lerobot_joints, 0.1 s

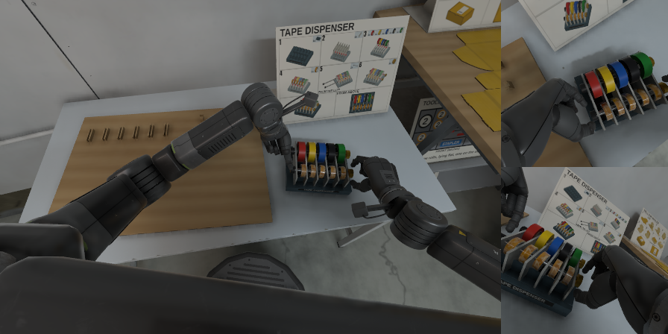R joints 3 64 -40 127 -17 -42 84, 407 -242 72, 42 16 -89, 90 4 43, 21, tips 15 22 124, 15 72 125, 7 44 74, -10 40 66, -21 39 59. L joints 46 11 -53 93 44 -91 73, 421 -59 83, -47 -40 -79, -85 -4 52, 20, tips 15 -22 124, 15 -71 125, 6 -43 74, -10 -40 66, -22 -39 59. Torso joints 298. Base. Head 7 58. Camera 77 7 622, 50 7 -87, 12 -99 -1
{"right_j1.pos": 2.6, "right_j2.pos": 63.8, "right_j3.pos": -39.9, "right_j4.pos": 127.0, "right_j5.pos": -16.8, "right_j6.pos": -42.2, "right_j7.pos": 83.7, "right_grip.pos": 22, "right_thumb_x.pos": 14.8, "right_thumb_y.pos": 22.1, "right_thumb_z.pos": 124.2, "right_index_x.pos": 14.7, "right_index_y.pos": 71.6, "right_index_z.pos": 125.2, "right_middle_x.pos": 6.6, "right_middle_y.pos": 44.1, "right_middle_z.pos": 74.4, "right_ring_x.pos": -9.6, "right_ring_y.pos": 40.0, "right_ring_z.pos": 65.8, "right_little_x.pos": -20.9, "right_little_y.pos": 38.9, "right_little_z.pos": 59.3, "left_j1.pos": 45.5, "left_j2.pos": 10.6, "left_j3.pos": -53.2, "left_j4.pos": 92.7, "left_j5.pos": 44.4, "left_j6.pos": -90.7, "left_j7.pos": 73.5, "left_grip.pos": 20, "left_thumb_x.pos": 15.0, "left_thumb_y.pos": -22.5, "left_thumb_z.pos": 124.0, "left_index_x.pos": 15.1, "left_index_y.pos": -70.8, "left_index_z.pos": 125.3, "left_middle_x.pos": 6.4, "left_middle_y.pos": -43.5, "left_middle_z.pos": 74.2, "left_ring_x.pos": -9.8, "left_ring_y.pos": -40.0, "left_ring_z.pos": 65.7, "left_little_x.pos": -21.6, "left_little_y.pos": -39.2, "left_little_z.pos": 59.1, "t1.pos": 297.7, "forward.pos": 0.0, "left.pos": 0.0, "turn_left.pos": 0.0, "pan.pos": 7.2, "tilt.pos": 57.8}

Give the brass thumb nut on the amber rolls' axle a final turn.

{"right_j1.pos": 2.8, "right_j2.pos": 62.7, "right_j3.pos": -40.2, "right_j4.pos": 125.6, "right_j5.pos": -17.2, "right_j6.pos": -41.6, "right_j7.pos": 83.4, "right_grip.pos": 22, "right_thumb_x.pos": 14.5, "right_thumb_y.pos": 21.9, "right_thumb_z.pos": 124.2, "right_index_x.pos": 14.6, "right_index_y.pos": 71.7, "right_index_z.pos": 125.1, "right_middle_x.pos": 6.6, "right_middle_y.pos": 44.1, "right_middle_z.pos": 74.4, "right_ring_x.pos": -9.7, "right_ring_y.pos": 39.9, "right_ring_z.pos": 65.8, "right_little_x.pos": -21.5, "right_little_y.pos": 39.1, "right_little_z.pos": 58.7, "left_j1.pos": 44.5, "left_j2.pos": 10.3, "left_j3.pos": -54.0, "left_j4.pos": 92.6, "left_j5.pos": 43.3, "left_j6.pos": -89.8, "left_j7.pos": 73.8, "left_grip.pos": 20, "left_thumb_x.pos": 15.1, "left_thumb_y.pos": -22.4, "left_thumb_z.pos": 124.0, "left_index_x.pos": 14.9, "left_index_y.pos": -70.9, "left_index_z.pos": 125.3, "left_middle_x.pos": 6.3, "left_middle_y.pos": -43.2, "left_middle_z.pos": 73.4, "left_ring_x.pos": -9.9, "left_ring_y.pos": -39.9, "left_ring_z.pos": 65.8, "left_little_x.pos": -21.1, "left_little_y.pos": -39.1, "left_little_z.pos": 58.7, "t1.pos": 297.7, "forward.pos": 0.0, "left.pos": 0.0, "turn_left.pos": 0.0, "pan.pos": 7.0, "tilt.pos": 57.8}
